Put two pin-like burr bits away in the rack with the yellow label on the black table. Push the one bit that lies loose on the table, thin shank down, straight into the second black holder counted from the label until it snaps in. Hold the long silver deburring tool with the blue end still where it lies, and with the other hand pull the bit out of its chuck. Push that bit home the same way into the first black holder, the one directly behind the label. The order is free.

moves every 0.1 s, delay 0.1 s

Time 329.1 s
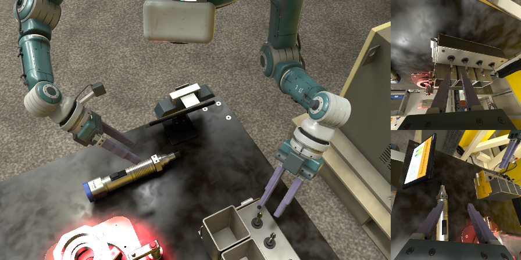C555 R463683368570571490529460413060e410626426 L538677329462579451576497435031e547647410

L540494482495494495500
L529497486496495496500
L515499492497497497500
hold
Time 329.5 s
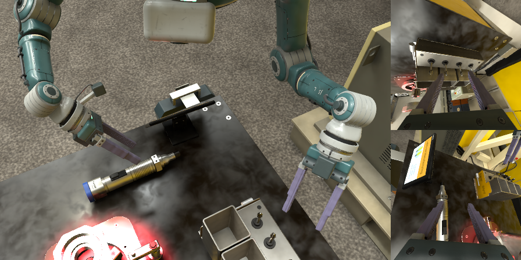C555 R463683367570571490529460413060e410626426 L552674323471577444580488441060e552646406

hold
L500500501
hold
hold
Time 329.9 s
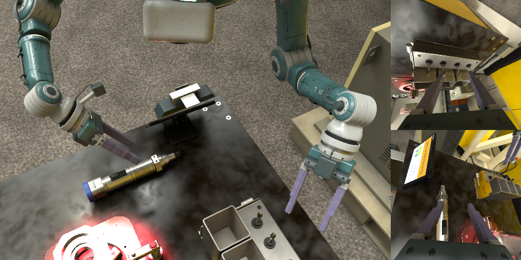C555 R463683368570571490529460413060e410626426 L553674322472577443580486442060e553646406

hold
hold
hold
hold
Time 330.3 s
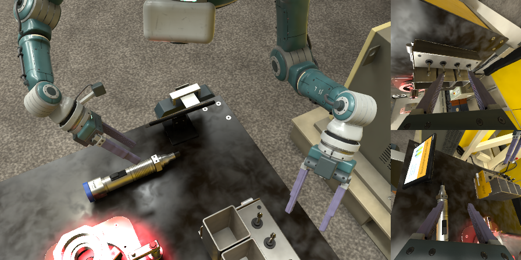C555 R463683367570571490529460413060e410626426 L553674323472577443580486442060e553646406

hold
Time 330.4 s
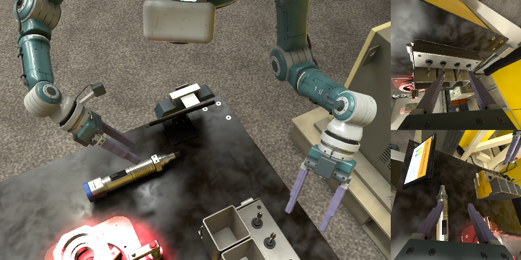C555 R463683367570571490529460413060e410626426 L553674323472577443580486442060e553646406

hold
hold
hold
hold
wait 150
done
